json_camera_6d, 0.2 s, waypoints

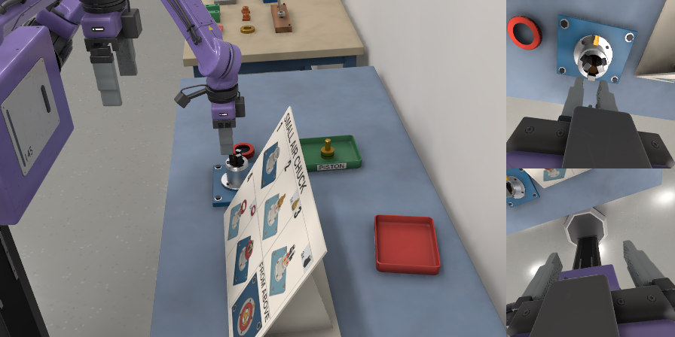R -210 -136 940, 5 82 57, -6 57 -82, 94. L -59 -52 1342, 5 82 57, 5 57 -82, 23. Base. Camera 835, -5 -82 -57
{"right": {"position": [-0.210, -0.136, 0.940], "rotation": [0.997, -0.006, -0.081, -0.063, 0.572, -0.818], "gripper": 0.094}, "left": {"position": [-0.059, -0.052, 1.342], "rotation": [0.998, -0.064, 0.013, 0.047, 0.573, -0.818], "gripper": 0.023}, "base": [0.000, 0.000, 0.000]}

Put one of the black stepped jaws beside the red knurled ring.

{"right": {"position": [-0.210, -0.136, 0.940], "rotation": [0.997, -0.006, -0.081, -0.063, 0.572, -0.818], "gripper": 0.094}, "left": {"position": [-0.058, -0.029, 1.358], "rotation": [0.998, -0.067, 0.014, 0.049, 0.569, -0.821], "gripper": 0.023}, "base": [0.000, 0.000, 0.001]}
